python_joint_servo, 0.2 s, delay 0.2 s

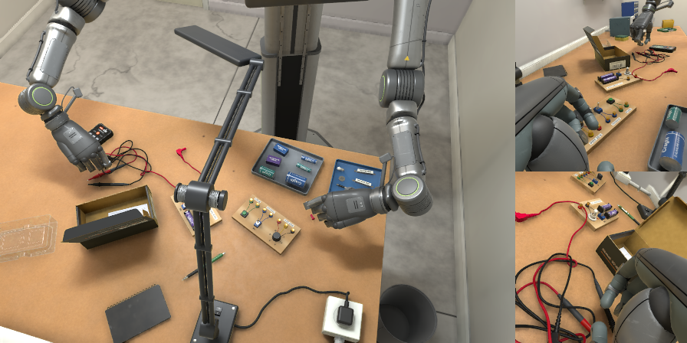R joints -11 64 79 103 -60 -71, 406 -658 53, -3 2 -100, 72 69 -1, 9, tips 21 37 128, 21 75 130, 8 52 89, -12 48 78, -25 46 71. L joints 41 -1 55 59 -94 -50, 620 -20 94, -45 -29 -85, -27 95 -18, 27, tips 19 -24 128, 19 -87 130, 8 -52 88, -12 -48 78, -26 -47 71. Torso joints 942. Camera 1065 -216 960, -54 3 -84, 8 100 -1
right.servo_j([-0.189, 1.111, 1.381, 1.790, -1.046, -1.245])
right.gripper.move(0.009)
right.move_thumb(0.021, 0.037, 0.128)
right.move_index(0.021, 0.075, 0.130)
right.move_middle(0.008, 0.052, 0.089)
right.move_ring(-0.012, 0.048, 0.078)
right.move_little(-0.025, 0.046, 0.071)
left.servo_j([0.724, -0.015, 0.964, 1.034, -1.638, -0.870])
left.gripper.move(0.027)
left.move_thumb(0.019, -0.024, 0.128)
left.move_index(0.019, -0.087, 0.130)
left.move_middle(0.008, -0.052, 0.088)
left.move_ring(-0.012, -0.048, 0.078)
left.move_little(-0.026, -0.047, 0.071)
torso.move(0.942)

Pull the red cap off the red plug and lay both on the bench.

right.servo_j([-0.219, 1.090, 1.481, 1.567, -0.847, -0.796])
right.move_thumb(0.021, 0.036, 0.128)
right.move_little(-0.025, 0.046, 0.070)
left.servo_j([0.724, -0.015, 0.963, 1.034, -1.638, -0.870])
left.gripper.move(0.028)
left.move_index(0.020, -0.087, 0.130)
left.move_ring(-0.012, -0.047, 0.077)
left.move_little(-0.025, -0.046, 0.070)
